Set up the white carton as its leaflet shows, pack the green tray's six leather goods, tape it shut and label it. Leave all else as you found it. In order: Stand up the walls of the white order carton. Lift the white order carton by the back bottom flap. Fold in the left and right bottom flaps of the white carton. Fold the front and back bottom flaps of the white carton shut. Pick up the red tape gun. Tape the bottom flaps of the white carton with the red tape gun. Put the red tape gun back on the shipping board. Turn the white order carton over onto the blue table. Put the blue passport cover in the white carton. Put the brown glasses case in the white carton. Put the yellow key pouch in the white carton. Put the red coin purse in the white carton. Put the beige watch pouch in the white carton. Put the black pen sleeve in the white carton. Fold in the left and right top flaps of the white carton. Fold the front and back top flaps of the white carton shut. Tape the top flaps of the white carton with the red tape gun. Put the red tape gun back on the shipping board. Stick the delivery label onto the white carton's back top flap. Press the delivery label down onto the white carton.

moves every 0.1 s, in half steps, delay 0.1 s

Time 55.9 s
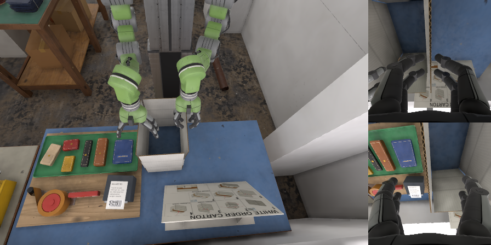C561 R465654325500598479600500501126t518426647i518574646m482575646r482426647e450626405 L511653336500598480600500501020t519517647i518482647m482482646r482518647e533624414

R502470504e501484493 L498470501e495492487
R501486502e500488496 Le498496492
Re499496498
L500500504
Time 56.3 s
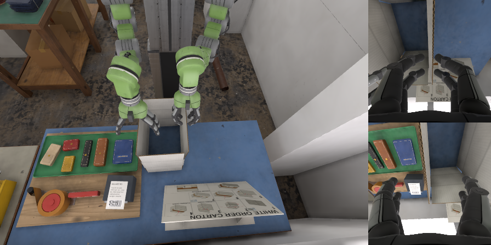C561 R465649325500598479600500501126t518426647i518574646m482575646r482426647e450624404 L511648336500598480600500501020t519517647i518482647m482482646r482518647e533623413

hold
hold
R503496492499508498500 L493498513500500504500
R506496481500518496500 L485498524500498509500
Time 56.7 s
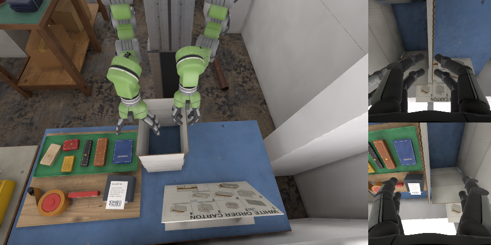C561 R465649324500598479600500501126t518426647i518574646m482575646r482426647e450624403 L511648337500598480600500501020t519518647i518482647m482482646r482518647e533623414

R510494472499528494500 L479496534501498511500e506508520
R514494466499534494500 L476496540500500513500e505514522
R514494461500536491500 L472496542501500515500e507514526
R514492461500536491500 L473498543503500514500e507510526
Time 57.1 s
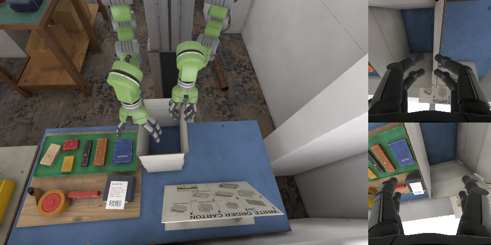C561 R467648318500598480598496479126t518426647i518574646m482575646r482426647e452621397 L506647343492598480600509502020t519518647i518482647m482482646r482518647e534626419

R514492461498536492500 L473496543503500514500
R514494461498536492500 L473496543501498515500
R512492462498536492500e505488479 L470496543502498517500e509516525
R513492464498536492500e509476466 L471498544502500517500e509516525
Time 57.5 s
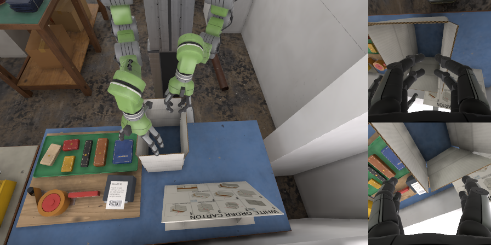C561 R470647309501598480588490454126t518426647i518574646m482575646r482426647e454617390 L499647352481596480598520503020t519518647i518482647m482482646r482518647e536628425

R514492463501534493500e509476466 L473498543503500514500e509512527
R514492461500534491500e507484478 L472498542503500514500e509510525
R512494462498536492500e508480469 L472498542503500514500
R512492462498536492500 L471496544501500515500
